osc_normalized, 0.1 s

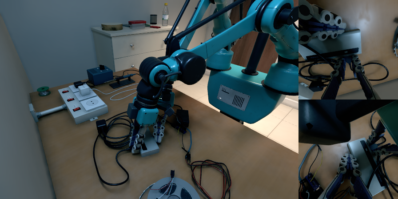R 714 33 22, 41 37 -83, 66 -75 -1, 0. L 801 15 24, 25 -6 -97, 25 97 1, 15. Camera 989 329 429, -52 -67 -53, -79 61 1

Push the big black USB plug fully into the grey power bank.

[0.000, 0.000, 0.000, 0.000, 0.000, 0.000, 1.00, 0.000, 0.000, 0.000, 0.000, 0.000, 0.000, 0.56]
